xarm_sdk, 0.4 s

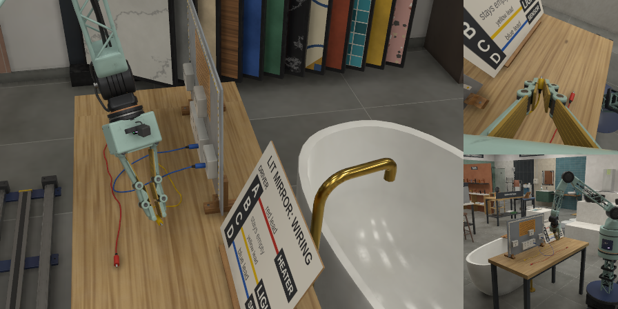R 290 -563 897, -54 -18 -82, -33 95 0, 12. Camera -876 -523 1951, 78 -16 -61, -19 -98 1
arm.set_servo_cartesian([290.1, -563.3, 897.0, 179.8, -34.9, -160.8])
arm.set_gripper_position(60)

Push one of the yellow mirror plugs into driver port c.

arm.set_servo_cartesian([364.9, -502.1, 922.9, 177.9, -34.9, -142.3])
arm.set_gripper_position(0)
